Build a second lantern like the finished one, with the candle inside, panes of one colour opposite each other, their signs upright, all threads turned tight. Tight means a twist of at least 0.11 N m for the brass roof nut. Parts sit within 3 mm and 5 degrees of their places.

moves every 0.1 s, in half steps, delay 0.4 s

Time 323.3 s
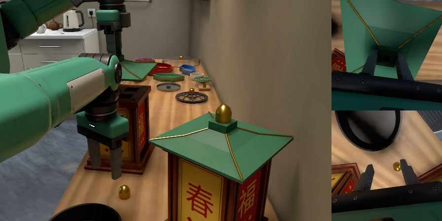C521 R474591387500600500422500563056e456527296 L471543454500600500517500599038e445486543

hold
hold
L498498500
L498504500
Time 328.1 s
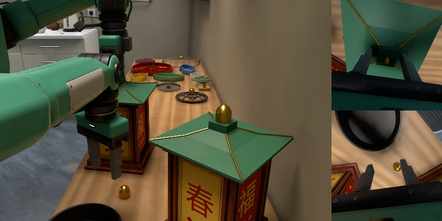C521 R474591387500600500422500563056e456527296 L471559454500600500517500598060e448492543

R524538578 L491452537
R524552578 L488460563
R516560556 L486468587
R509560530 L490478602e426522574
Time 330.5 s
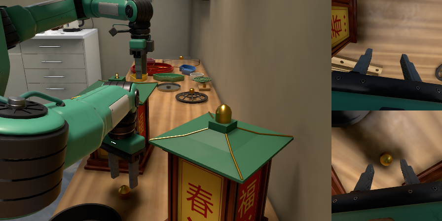C521 R480610406500600500422500563056e467538315 L484568506500600500517500599060e418510572

hold
R498506498
R499528496
R497546495
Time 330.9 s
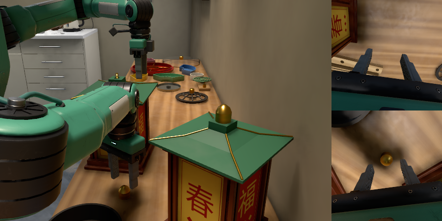C521 R480610406500600500422500563056e467538315 L485568506500600500517500599060e418510572

R498544498
R498532498500500500468
R498516498
L496498497
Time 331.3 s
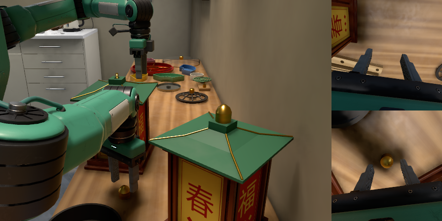C521 R480615405500600500422500563056e466541315 L485568506500600500517500599060e418510572

R498500500
hold
hold
R498500498500500500495
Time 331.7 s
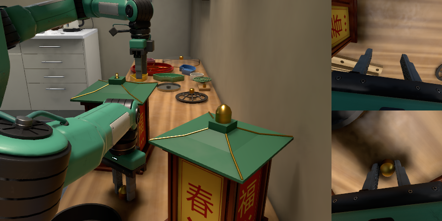C521 R480620405500600500422500563028e466543315 L485568506500600500517500598060e418510572

hold
hold
R498468498
R498436498
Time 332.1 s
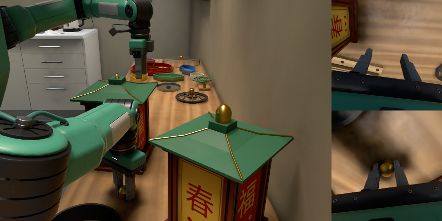C521 R480620405500600500422500563028e466543315 L484568506500600500517500599060e418510572

R498404500
R496390499
R496380499e504432499
R496380497
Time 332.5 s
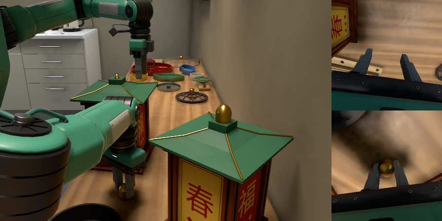C521 R480614405500600500422500563028e466540315 L485568506500600500517500599060e418510572

R498382500
R497384504500498500500
R495384515500496500500
R492390531500496500500
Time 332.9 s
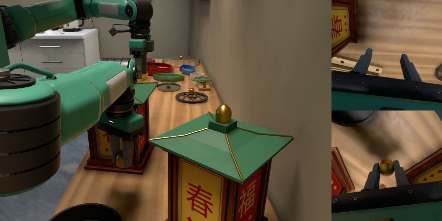C521 R480590405500600500422500563028e467527313 L484568506500600500517500599060e418509572

R493400552500492500500
R489412571500490500500e521446575
R488432589500488500500
R486448599500488500500
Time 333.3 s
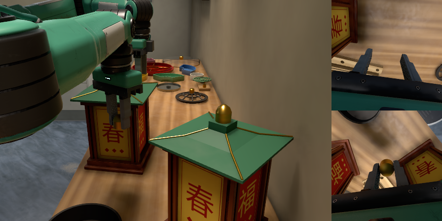C521 R480567409500600500421500561028e468515316 L484568506500600500517500599060e418510572

R485464603500486500500
R485474605500486500500
R487478605502486498500
R487478603502486498500
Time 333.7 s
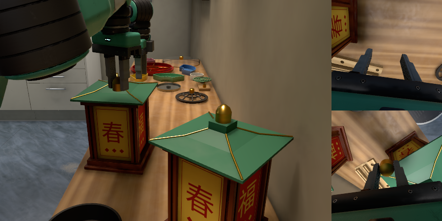C521 R478553424500600500417500556028e471507328 L484568506500600500517500599060e418510572

R489486585502488498500e498488587
R490496565500490500500e496490568
R494510535e499504538
R496520513
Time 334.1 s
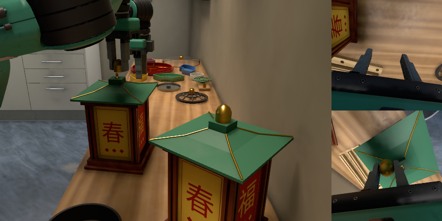C521 R475547449500600500411500546028e474503356 L484568506500600500517500598060e418510572

R498518500
hold
hold
hold
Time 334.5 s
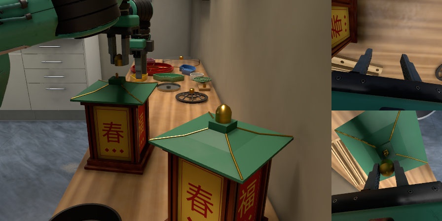C521 R474549458500600499409500542028e474502366 L484568506500600500517500598060e419510572

hold
hold
R495498493
R494500489
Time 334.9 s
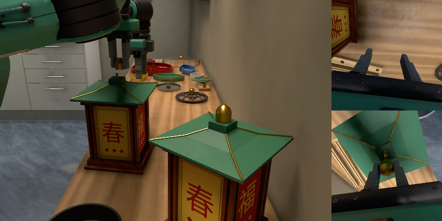C521 R474550458500600499409500542028e474503365 L484568506500600500517500599060e418510572

R492500486
R492500486
R492502488
R494504489
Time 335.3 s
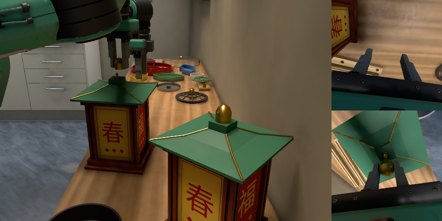C521 R474550458500600500409500542028e474503365 L484568506500600500517500599060e418510572

R494506489
R494506491
R495506493
R497508495
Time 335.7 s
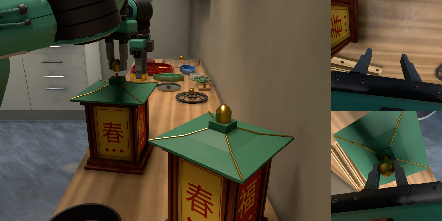C521 R473551455500600500409500542028e475504363 L484568506500600500517500598060e418510572

R498510498
R498510500
R498510498
hold
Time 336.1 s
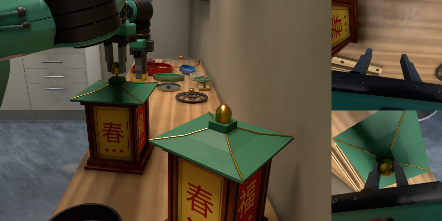C521 R472553454500600500409500542028e475505361 L484568506500600500517500599060e418510572

hold
R498498498
hold
hold
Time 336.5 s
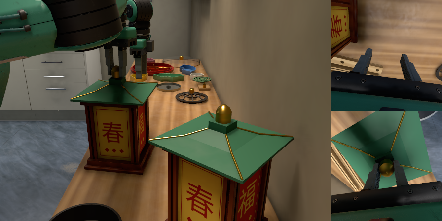C521 R472555454500600500409500542028e475506361 L484568506500600500517500599060e418510572

hold
hold
hold
R496498497500544500500
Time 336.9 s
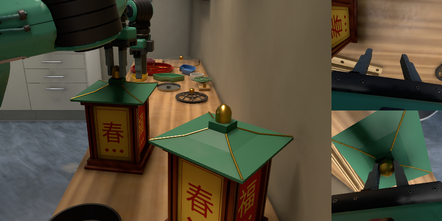C521 R472555454500600500409500542028e475506361 L484568506500600500517500599060e418510572

R496498497500588500500
R498498498500608500500
R498498498500612500500
R498498498500614500500
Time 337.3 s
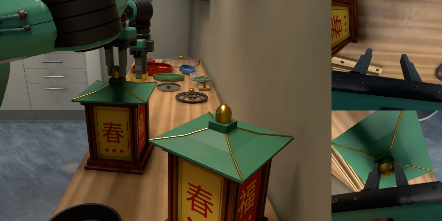C521 R472555454500600500414500552028e475505361 L484568506500600500517500598060e419510572

R496498497498612500500
R496498497498612500500
R496498499500612500500e492470501
R498498498500612500500
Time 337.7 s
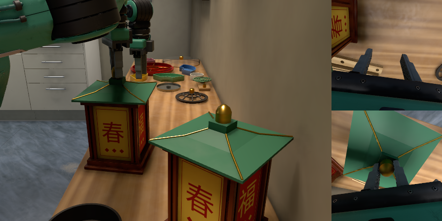C521 R472555454500600500476500597028e474502361 L484568506500600500517500598060e418510572

R498498498498610500500
R496498497498612500500
R496498497498612500500
R496498497498612500500
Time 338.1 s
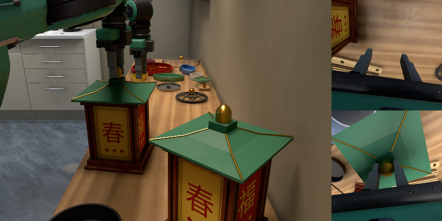C521 R472555454500600500553500585028e473496361 L484568506500600500517500599060e419510572

R498498500500612500500
R498498498500612500500
R496498497500612500500e486468508
R496498497500612500500
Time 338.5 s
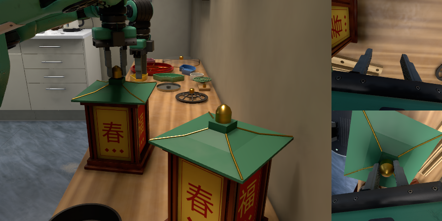C521 R472555454500600499598500521028e471490362 L484568506500600500517500599060e419510572

R496500497500612500500
R498500498500612500500
R498500500498612500500e479464513
R496500499498612500500
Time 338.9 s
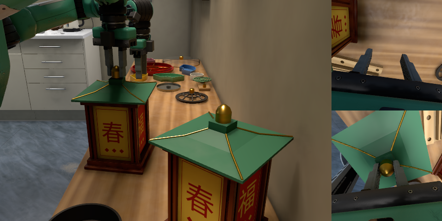C521 R472555454500600500583500445028e468484362 L484568506500600500517500599060e419510572

R496500499500610500500
R496500497500610500500
R498500498498612500500
R498500498498612500500
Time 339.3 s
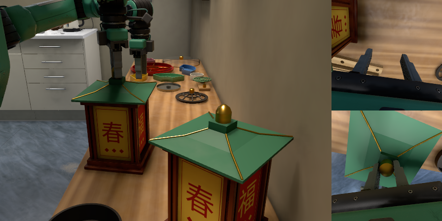C521 R472555454500600500518500402028e464476364 L484568506500600500517500598060e419510572

R496500497498612500500
R496500497500612500500e464458528
R496500499500606500500
R496500499500566502500
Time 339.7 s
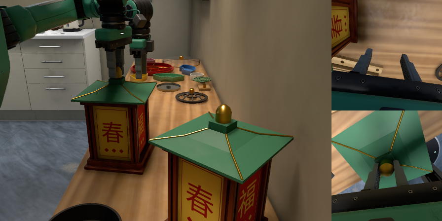C521 R472555454500600500443500418028e458468367 L484568506500600500517500599060e419510572

R498500498500526502500
hold
R498500498500500500500
hold
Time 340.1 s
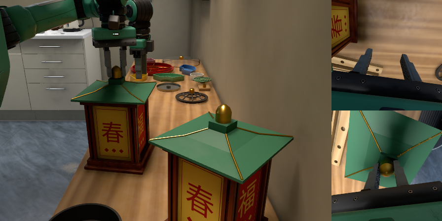C521 R472555455500600500404500473028e451460372 L484568506500600500517500599060e419510572

hold
hold
R498502498500498500528
hold
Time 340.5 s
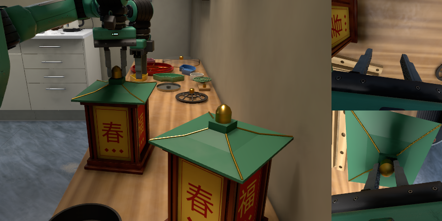C521 R472555454500600500403500475028e451460372 L484568506500600500517500598060e419510572

hold
R496496497500500500500
R496496497500494500500
R498498498500456500500
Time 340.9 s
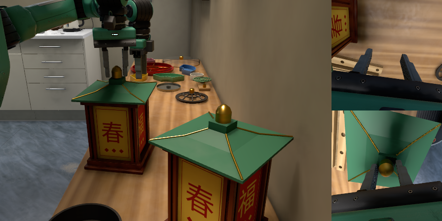C521 R472555454500600500403500475056e451460372 L484568506500600500517500599060e419510572

R498498498500416500500
R498498498502396500500
R500498498502394498500
R498498498500392498500
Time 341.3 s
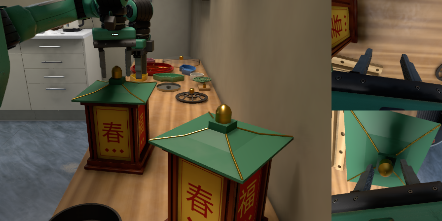C521 R472555454500600500407500464056e452461371 L484568506500600500517500599060e419510572

R496498497500390498500
R496498497500390500500
R498498498500392500500e526540489
R500498498502394500500
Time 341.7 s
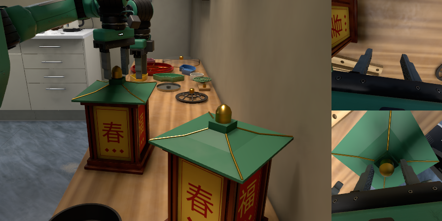C521 R472555454500600500457500410056e460470367 L485568506500600500517500598060e419510572

R498498498502392500500
R496500497500390500500
R498498498500392498500e515534497
R498498498502392498500
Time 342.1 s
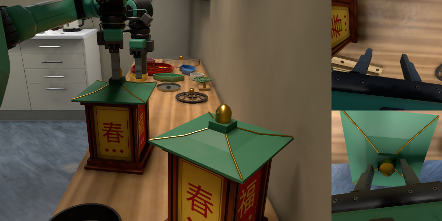C521 R472555455500600500532500405056e465478364 L484568506500600500517500599060e419510572

R498498498502392500500
R498498498500392500500
R498500498500392498500e512530500
R496500497500392500500
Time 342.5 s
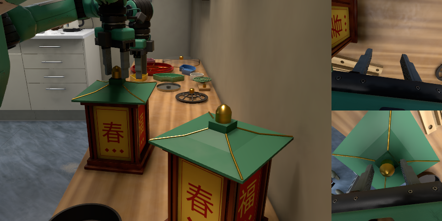C521 R472555455500600500590500455056e469485362 L484568506500600500517500598060e418510572

R496498497500392500500
R498498498500392500500
R498498498502392498500e508526499
R498498498500392500500
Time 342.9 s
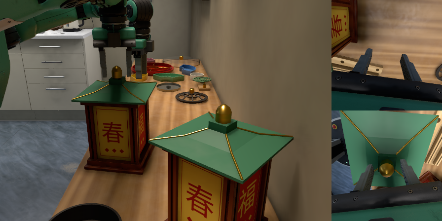C521 R472555455500600500595500531056e471492361 L484568506500600500517500599060e418510572

R498500498500400500500
R496510497500434500500
R496520497
R498520498
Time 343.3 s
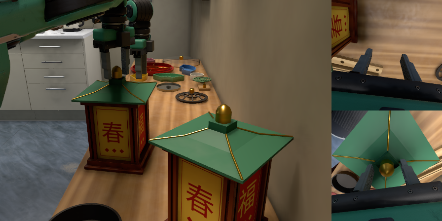C521 R472555454500600500546500589056e473497361 L484568506500600500517500599060e418510572

R498516500
R498508500500500500500
hold
hold
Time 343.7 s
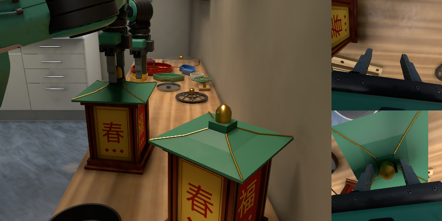C521 R472558454500600500519500598056e474501361 L484568506500600500517500599060e418510572

R498498498500500500478
hold
hold
R496498497
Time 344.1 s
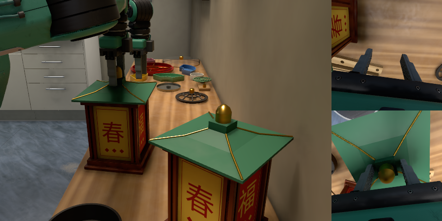C521 R472560455500600500519500598056e474502361 L484568506500600500517500599060e418510572

hold
hold
R498498498
hold
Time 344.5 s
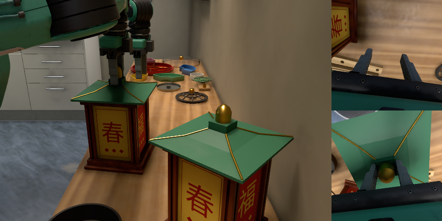C521 R472560455500600500519500598038e474502361 L484568506500600500517500599060e418510572

hold
R498498498500502500512
hold
hold
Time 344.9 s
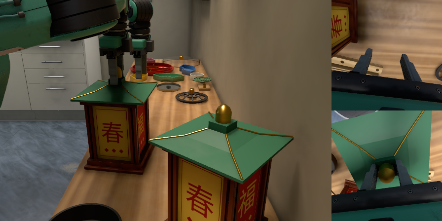C521 R472560455500600500519500598038e474502361 L484568506500600500517500599060e418510572

hold
R496492497
R496480497
R498472498
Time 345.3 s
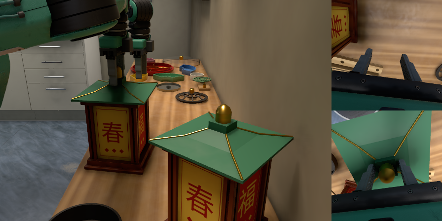C521 R472560454499600500519500598050e474502361 L484568506500600500517500598060e418510572

R498476498
R498484498500478500500
R498492498500440498500e502506502
R498498498500412498500e504514503
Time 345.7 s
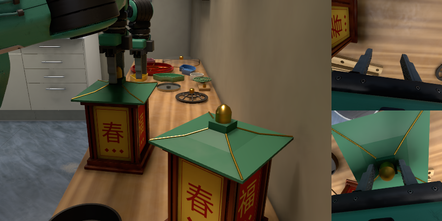C521 R472557454500600500519500598050e474500361 L484568506500600500517500598060e418510572

R496500497500404500500
R496498497500402500500
R498498498500400500500
R498500498500400500500
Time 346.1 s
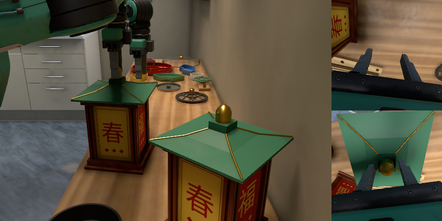C521 R472555454500600500484500599050e474501361 L484568506500600500517500599060e418510572

R498498500500400500500e504516503
R498498498502422500500
R496498497500460500500
hold
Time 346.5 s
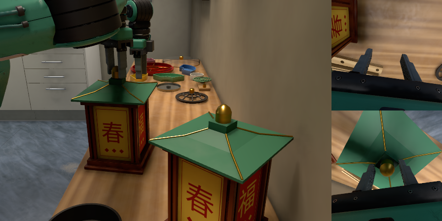C521 R472555454500600500424500565050e475506361 L484568506500600500517500599060e418510572

hold
hold
R498498498500500500473
hold
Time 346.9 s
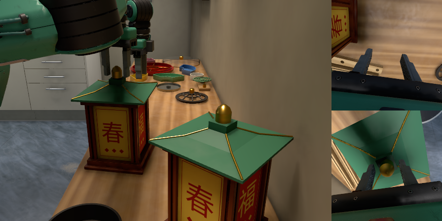C521 R472555454500600500406500534050e475507362 L484568506500600500517500599060e418510572

hold
hold
hold
hold
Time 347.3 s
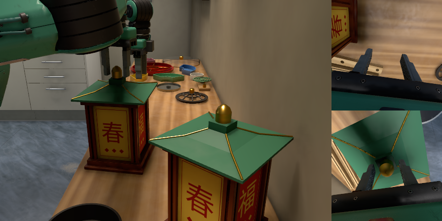C521 R472555454500600499406500534050e475507362 L484568506500600500517500599060e418510572

hold
hold
hold
hold
